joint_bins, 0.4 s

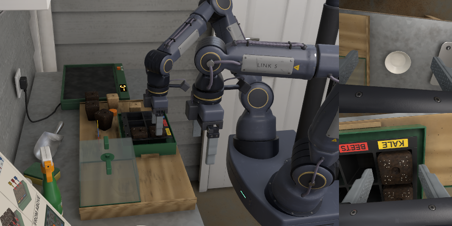R joints 16 23 38 107 -36 66 39, 416 -164 124, 0 0 -100, 0 100 0, 68. L joints -26 3 -10 93 -19 90 18, 376 215 289, 0 0 -100, 0 100 0, 110. Torso joints 523. Camera 640 1012 822, -19 -86 -48, -98 20 4

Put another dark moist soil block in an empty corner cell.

139 129 124 88 133 154 91 158 128 128 128 128 128 128 128 255 128
